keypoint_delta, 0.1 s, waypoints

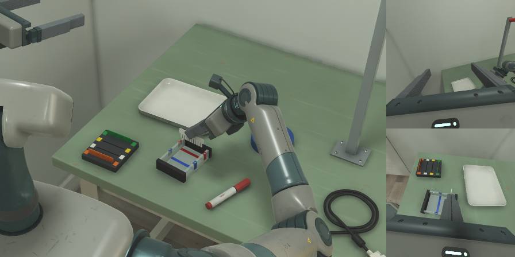R 17 1067 1215, -55 74 39, 58 0 82, 0. L -277 707 1195, 63 19 76, 77 0 -64, 128. Camera 1148, 1 66 76, 100 -2 0

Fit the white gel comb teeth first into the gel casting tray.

R504510500503500504498500496 L500500500500501500500500500
